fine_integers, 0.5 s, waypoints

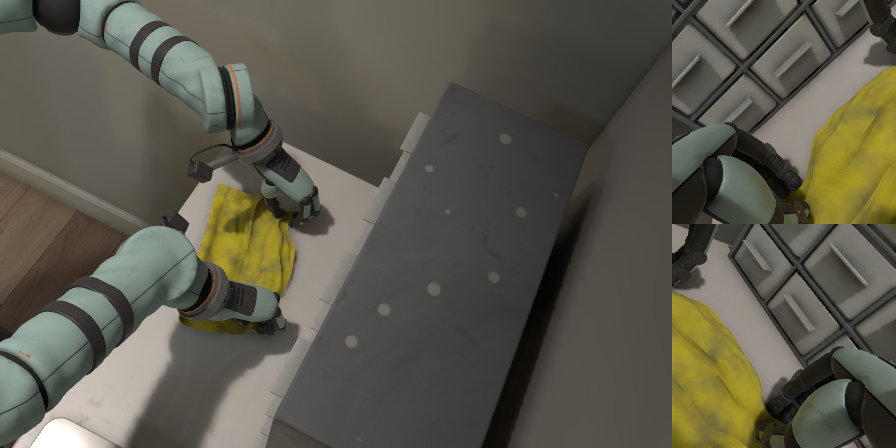R 651 63 13, 6 6 -100, 100 3 6, 9, tips 13 28 104, 17 49 106, 3 50 105. L 671 220 12, 2 -6 -100, -97 23 -3, 11, tips 13 -27 103, 18 -51 105, 4 -51 105. Camera 668 -277 874, 7 50 -86, 98 11 14
65141,6304,1271,21842,22529,1240,867,1326,2799,10402,1749,4850,10573,336,5002,10546,67069,22043,1213,19363,-24475,889,1127,1255,-2717,10341,1797,-5071,10548,354,-5137,10505

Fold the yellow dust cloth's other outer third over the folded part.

64662,6310,818,21591,22303,1641,0,1265,3597,10440,1755,3859,10412,332,3955,10476,66615,22208,851,19465,-24599,1271,0,1227,-3282,10462,1810,-3952,10499,354,-4196,10524
